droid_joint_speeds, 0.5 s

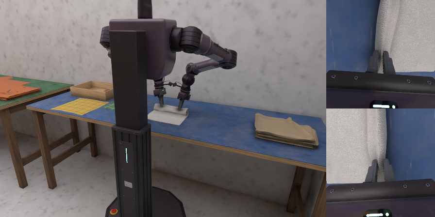R joints 66 32 -96 92 -64 -8 56, 410 -66 46, -10 22 -97, 99 0 -11, 12. L joints 67 32 -96 90 -64 -7 55, 415 71 46, -12 -22 -97, -99 0 12, 10. Torso joints 818. Base. Camera -960 -540 576, 86 38 -35, 40 -92 0

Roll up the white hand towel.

[-0.10, 0.30, -0.12, 0.67, 0.45, -0.86, -0.04, 0.90, -0.11, 0.33, -0.12, 0.70, 0.47, -0.88, -0.03, 0.92, 0.000, 0.000, 0.000, 0.000]
